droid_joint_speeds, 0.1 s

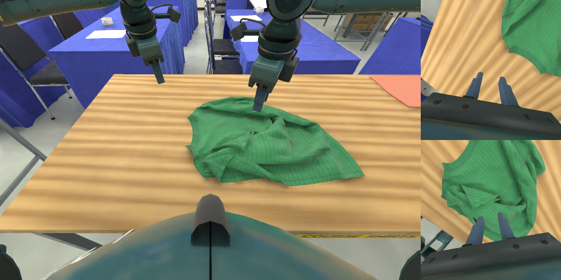R joints 122 32 -109 103 109 -82 5, 453 -123 982, 13 -3 -99, 86 -49 12, 30. L joints 113 28 -107 76 101 -79 -21, 588 154 983, 24 -1 -97, -90 -38 -22, 36. Torso joints 298. Base. Head 0 48. Camera 108 0 1224, 67 0 -74, 0 -100 0

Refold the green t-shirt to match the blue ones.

[-0.07, -0.25, -0.01, 0.08, 0.02, 0.19, 0.97, 0.72, -0.20, -0.32, 0.01, -0.43, -0.06, 0.15, 0.40, 0.68, 0.000, 0.000, 0.000, 0.00, 0.00, 0.00]
